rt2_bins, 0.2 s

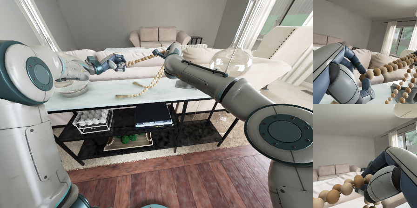R 750 173 1003, 71 58 -40, 67 -39 63, 0, tips 22 39 122, 21 53 120, 4 52 121, -12 52 118, -26 54 107. L 625 357 957, 48 -77 -42, -85 -28 -45, 0, tips 18 -34 104, 18 -60 105, 7 -32 70, -8 -28 64, -17 -31 57. Camera 131 27 1151, 74 24 -63, 31 -95 0

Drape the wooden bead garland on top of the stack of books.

0 125 118 148 102 121 130 255 128 128 128 128 128 128 128 128 128 128 128 128 128 128 128 116 135 112 106 135 139 255 128 128 128 128 128 128 128 128 128 128 128 128 128 128 128
